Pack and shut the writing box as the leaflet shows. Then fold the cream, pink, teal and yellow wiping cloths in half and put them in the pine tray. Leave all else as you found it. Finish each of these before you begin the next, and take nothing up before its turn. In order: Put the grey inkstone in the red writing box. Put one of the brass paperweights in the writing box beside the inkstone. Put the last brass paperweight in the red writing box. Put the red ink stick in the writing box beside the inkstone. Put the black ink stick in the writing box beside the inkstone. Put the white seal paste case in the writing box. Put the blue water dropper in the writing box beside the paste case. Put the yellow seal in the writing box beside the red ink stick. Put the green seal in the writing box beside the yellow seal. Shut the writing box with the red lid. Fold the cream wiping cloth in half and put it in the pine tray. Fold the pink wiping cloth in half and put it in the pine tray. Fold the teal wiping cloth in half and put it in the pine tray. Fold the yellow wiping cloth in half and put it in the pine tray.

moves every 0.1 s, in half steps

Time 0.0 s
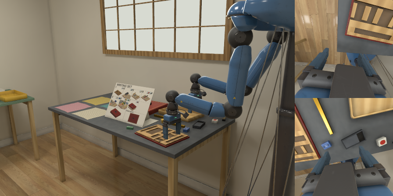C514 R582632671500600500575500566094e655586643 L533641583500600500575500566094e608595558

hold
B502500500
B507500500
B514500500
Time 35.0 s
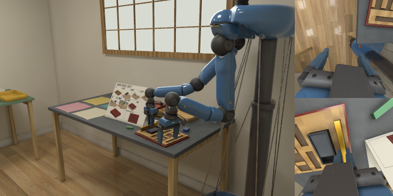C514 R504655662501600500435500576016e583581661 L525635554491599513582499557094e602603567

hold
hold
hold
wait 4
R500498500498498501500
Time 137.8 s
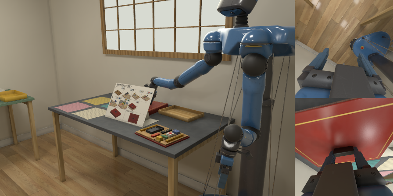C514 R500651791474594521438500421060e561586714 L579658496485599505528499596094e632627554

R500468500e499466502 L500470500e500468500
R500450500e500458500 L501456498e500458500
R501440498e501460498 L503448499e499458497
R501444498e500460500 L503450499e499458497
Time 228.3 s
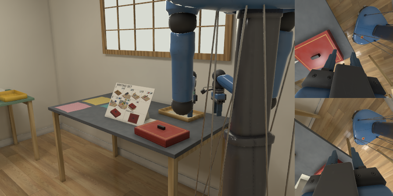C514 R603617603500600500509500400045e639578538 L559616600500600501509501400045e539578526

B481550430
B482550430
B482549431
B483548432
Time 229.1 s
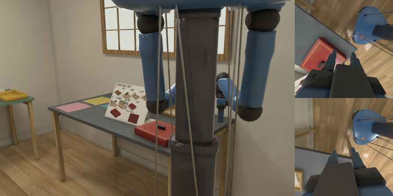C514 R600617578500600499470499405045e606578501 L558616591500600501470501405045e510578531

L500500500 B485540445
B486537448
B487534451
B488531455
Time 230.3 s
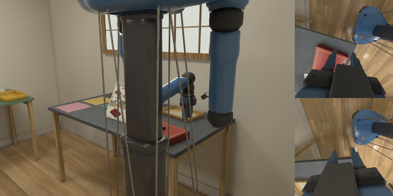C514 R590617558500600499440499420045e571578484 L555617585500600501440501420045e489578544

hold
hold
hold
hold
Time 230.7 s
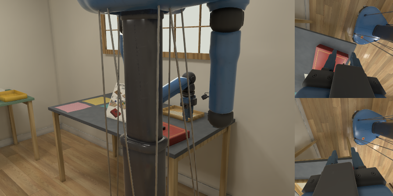C514 R590617558500600499440499420045e570578484 L555617584500600501440501420045e489578544

hold
hold
hold
B500503500
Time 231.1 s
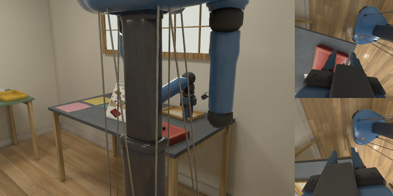C514 R590617558500600499440499420045e570578484 L555617585500600501440501420045e489578544

B500506500
B500509499
B500511499
B501513499
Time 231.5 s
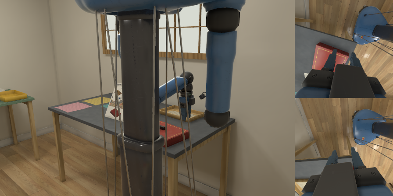C514 R587617560500600499440499420045e567578486 L552617587500600501440501420045e487578546

B501516500
B500518499
B500521499
B501523499
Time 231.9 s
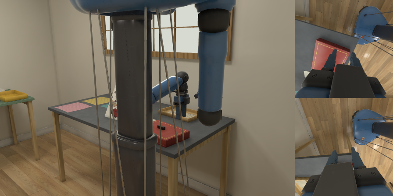C514 R580617566500600499440499420045e561578490 L546617592500600501440501420045e480578551

B501525499
B500527498
B500530498
B501532498
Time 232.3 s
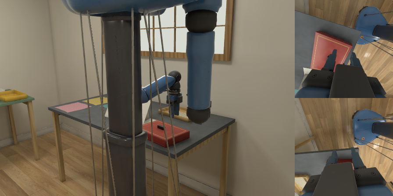C514 R571617573500600499439499420045e552578498 L536617600500600501439501420045e471578559

B501534498
B501537498
B501539498
B501541498
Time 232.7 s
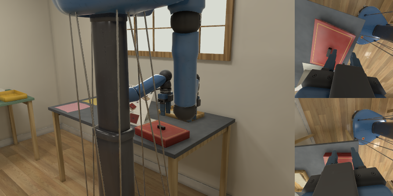C514 R560617581500600499439499421045e539578507 L526617608500600501439501421045e459578569

B501542498
B501544498
B501546498
B501548497
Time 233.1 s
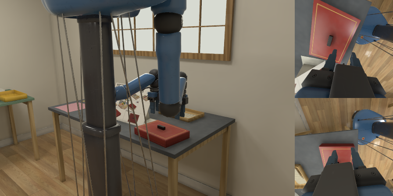C514 R543617595500600499438499421045e524578519 L509617622500600501438501421045e444578581

B502550497
B502551497
B501553498
B501554497
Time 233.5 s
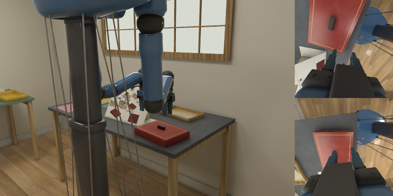C514 R528617607500600499438499422045e506578533 L494617635500600501438500422045e427578596

B502556497
B502557497
B501558497
B501559497
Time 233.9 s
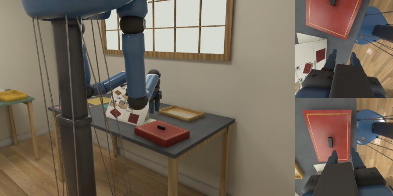C514 R507617625500600499437499422045e487578549 L473617652500600501437500422045e408578613

B502560497
B502561497
B501562497
B501563497
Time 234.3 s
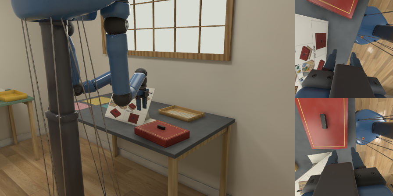C514 R487617642500600499436499423045e466578566 L453617670500600501436500423045e388578630

B502563496
B502563496
B502564497
B502565497
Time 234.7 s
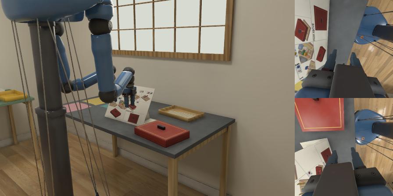C514 R466617660500600499435499424045e445578584 L433617688500600501435501424045e367578649

B502565497
B501565496
B501565496
B502565497
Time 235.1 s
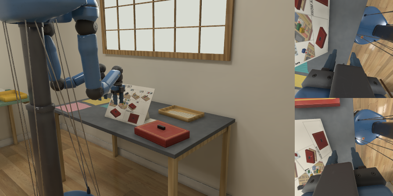C514 R445617678500600499435499424045e423578603 L412617707500600500435501424045e346578669

B502564497
B502564497
B501564496
B502564497
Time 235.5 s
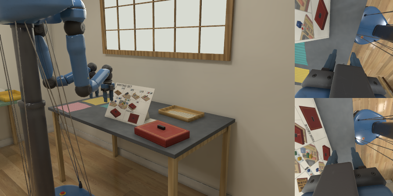C514 R425617696500600499434499425045e401578622 L392617726500600500434500425045e326578688

B502563497
B502562497
B501562496
B501561497
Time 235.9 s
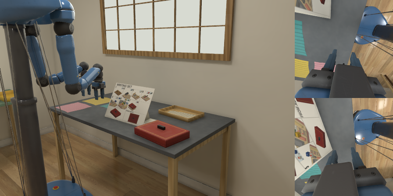C514 R405617715500600499433499426045e381578640 L373617744500600500433500426045e306578707

B501560497
B502559497
B502558497
B502556497
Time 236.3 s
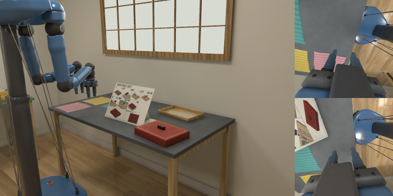C514 R386617732500600499432499426045e362578658 L355617762500600500432501426045e287578726

B501555497
B501554497
B501552497
B502551497
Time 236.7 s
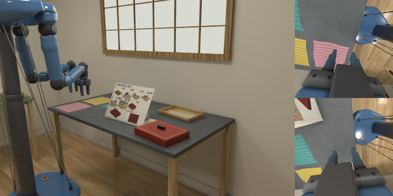C514 R370617747500600499432499427045e344578674 L338617777500600500432501427045e270578743

B501549498
B501547498
B501546498
B502544497
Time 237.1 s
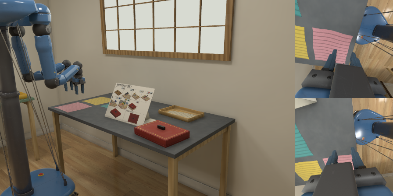C514 R355617762500600499431499427045e329578688 L324617792500600500431501427045e256578758

B501542497
B501540498
B501538498
B501536498
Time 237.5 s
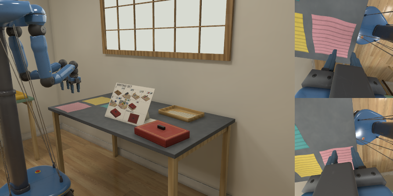C514 R344617774500600499431499428045e316578701 L312617804500600500431501428045e243578771

B500534498
B500532499
B501529499
B501527499
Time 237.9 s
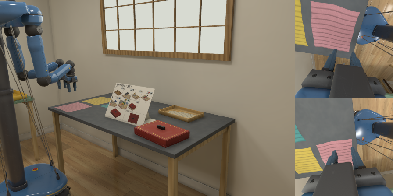C514 R334617783500600499430499428045e306578710 L303617813500600500430501428045e233578781

B501524498
B501522498
B501520499
B500518500
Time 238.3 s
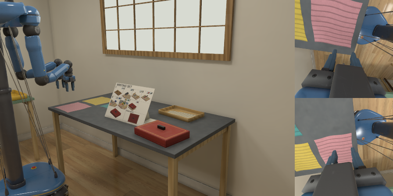C514 R328617790500600499430499429045e299578718 L297617820500600500430500429045e227578788

B500515499
B500513499
B500510499
B500507500
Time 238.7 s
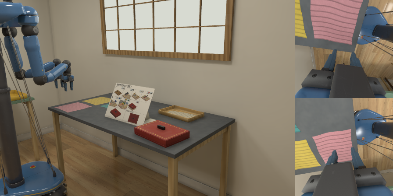C514 R324617793500600499430499429045e295578721 L293617824500600500430501429045e223578792

B500505500
hold
hold
hold
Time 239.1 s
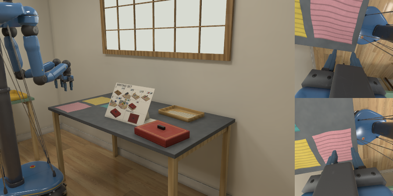C514 R323617794500600499430499429045e294578722 L292617824500600500430501429045e222578793

R503504500 L503504500
R505510504 L505512504
R512520509 L509522508
R517532512 L515532514
